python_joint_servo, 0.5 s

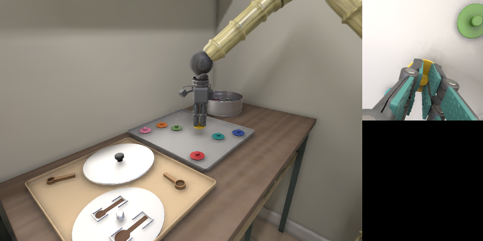R joints 140 18 20 101 -35 -49 8, 762 -200 67, 0 1 -100, 35 -94 -1, 11. Torso joints 479. Base. Camera 547 555 408, 34 -85 -40, -93 -36 -1
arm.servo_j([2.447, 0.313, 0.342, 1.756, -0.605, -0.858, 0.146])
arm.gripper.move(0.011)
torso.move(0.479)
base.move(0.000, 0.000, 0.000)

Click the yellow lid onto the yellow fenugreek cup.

arm.servo_j([2.533, 0.382, 0.197, 1.736, -0.548, -0.901, 0.306])
arm.gripper.move(0.000)
